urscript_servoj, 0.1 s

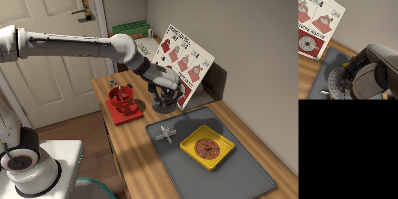R joints -25 -7 115 -25 43 11, 549 217 196, 1 0 -100, 98 20 1, 10, tips 21 51 176, 34 82 178, 9 83 178, -15 61 80, -31 59 72. Torso joints 395. Camera 528 -448 786, -4 75 -66, 100 2 -4
servoj([-0.4392, -0.1269, 2.0002, -0.4423, 0.7464, 0.1998])
rq_move(236)
set_thumb([0.021, 0.051, 0.176])
set_index([0.034, 0.082, 0.178])
set_middle([0.009, 0.083, 0.178])
set_ring([-0.015, 0.061, 0.080])
set_little([-0.031, 0.059, 0.072])
set_torso([0.395])

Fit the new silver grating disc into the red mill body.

servoj([-0.5529, -0.1921, 2.0530, -0.4963, 0.7942, 0.2811])
rq_move(255)
set_thumb([0.023, 0.063, 0.173])
set_index([0.032, 0.075, 0.176])
set_middle([0.009, 0.079, 0.176])
set_ring([-0.015, 0.061, 0.079])
set_little([-0.030, 0.059, 0.073])
